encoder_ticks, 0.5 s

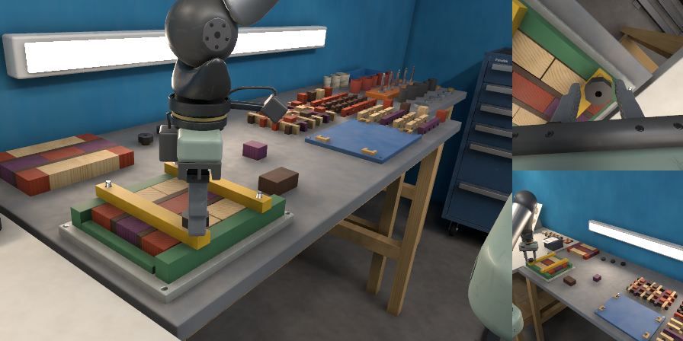R joints -9 43 42 103 -38 48 -156, 439 329 84, 1 0 -100, -71 70 0, 44. Torso joints 515. Base. Camera 100 683 351, 54 -75 -38, -79 -60 7
1946,2536,2521,3225,1618,2595,268,44,515,0,0,2048

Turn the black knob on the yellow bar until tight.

1937,2531,2505,3223,1638,2590,326,23,515,0,0,2048
